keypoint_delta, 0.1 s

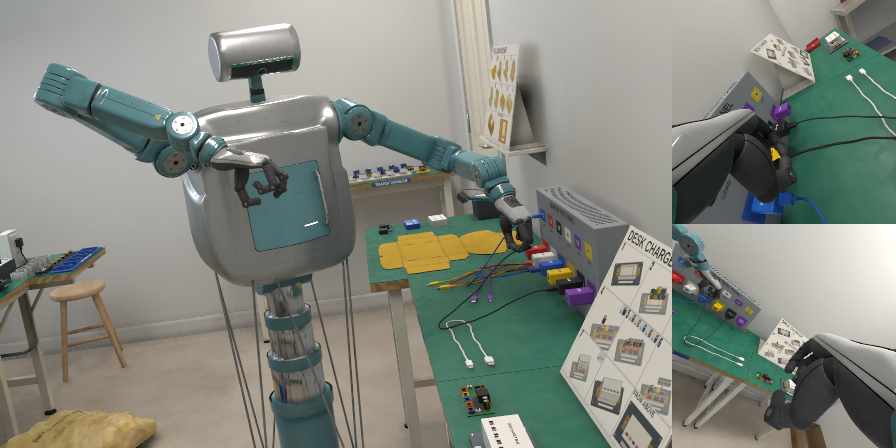R -173 253 1555, 25 96 -8, 91 -26 -32, 18, tips 17 24 106, 17 70 108, 7 44 74. L 360 495 1796, -1 99 -13, -43 11 90, 0, tips 17 -38 106, 19 -52 108, 7 -45 63. Base. Camera 1424, -3 20 98, 99 15 0

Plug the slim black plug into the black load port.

R500500500496501501504499498t500500500i500500500m500500500 L517479520494500494486498491t502485491i503514490m500500500 B500500500
